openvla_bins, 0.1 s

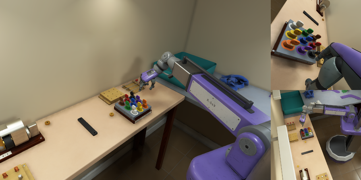R 63 -7 1095, -13 71 69, -94 14 -32, 33, tips 15 13 122, 15 85 122, 6 36 87, -8 31 78, -18 32 70. Base. Camera 684, 8 -84 -54

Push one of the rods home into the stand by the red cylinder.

129 124 141 121 142 138 70 128 129 128 128 125 128 128 128 128 128 128 128 128 128 128 128 128 128
